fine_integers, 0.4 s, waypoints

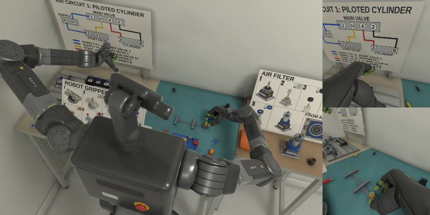R 504 -182 46, -31 54 -78, 86 51 0, 12, tips 15 27 124, 15 66 125, 6 43 74, -10 40 66, -22 39 59. L 532 302 271, 29 -51 -81, -86 -50 0, 96, tips 15 12 123, 21 -106 124, 4 -106 125, -13 -107 122, -28 -104 102. Base. Camera -355 -198 1159, 61 19 -77, 30 -95 0
50359,-18209,4643,-12527,-21957,-4410,1225,1481,2742,12422,1509,6586,12533,629,4347,7417,-1002,4031,6588,-2154,3928,5931,53156,30204,27067,23637,-13607,7636,9600,1502,1197,12309,2110,-10565,12424,398,-10619,12530,-1255,-10690,12154,-2815,-10437,10222,0,0,0

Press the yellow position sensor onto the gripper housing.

50066,-17521,4062,-12535,-21958,-4412,591,1481,3242,12422,1509,6086,12533,617,4353,7391,-997,4026,6544,-2131,3931,5940,53170,30217,27059,23641,-13614,7644,9600,1499,1194,12310,2112,-10563,12425,398,-10616,12531,-1257,-10691,12153,-2816,-10435,10224,-5,-4,-1
